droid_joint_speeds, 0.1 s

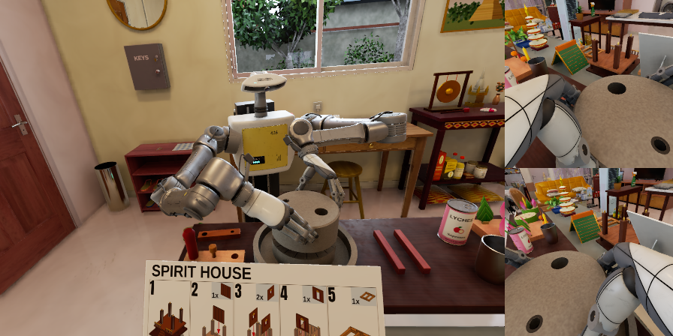R joints 65 41 -30 71 -84 75 -164, 690 -68 176, -34 53 -77, 86 51 -3, 104, tips 7 -24 127, 16 125 129, 2 119 134, -11 107 131. L joints 91 47 -73 131 56 -102 152, 611 33 170, 32 -37 -87, -73 -68 2, 104, tips 8 15 131, 17 -119 132, 4 -110 135, -11 -106 131. Torso joints 638. Base. Camera 1190 -240 570, -90 14 -41, 19 98 -7

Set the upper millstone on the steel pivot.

[-0.10, -0.03, -0.02, 0.01, -0.03, -0.08, -0.07, 0.00, 0.000, 0.000, 0.000, 0.000, 0.000, 0.000, 0.000, 0.000, 0.000, 0.000, 0.000, 0.000, -0.11, -0.01, -0.08, 0.04, -0.15, 0.02, 0.04, 0.05, 0.000, 0.000, 0.000, 0.000, 0.000, 0.000, 0.000, 0.000, 0.000, 0.000, 0.000, 0.000, 0.001, 0.000, 0.000, 0.00]
